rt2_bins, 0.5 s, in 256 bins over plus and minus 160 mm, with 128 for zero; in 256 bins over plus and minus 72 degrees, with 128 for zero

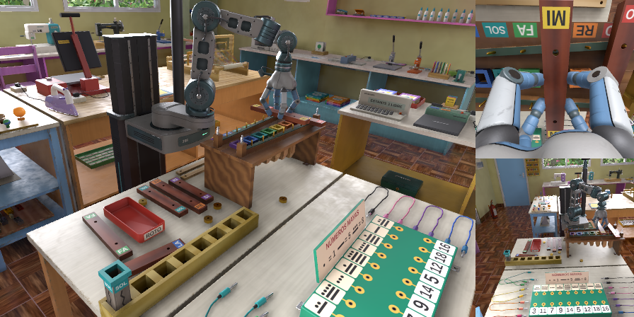R 455 217 254, 0 0 -100, 71 71 0, 52, tips 0 -34 156, 37 0 157, 0 37 157, -35 0 156. Base. Camera 1100 -846 642, -56 71 -44, 77 63 5

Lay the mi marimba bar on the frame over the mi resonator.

0 129 127 124 128 128 128 196 128 128 129 128 128 127 127 129 128 128 128 128 128 128 128
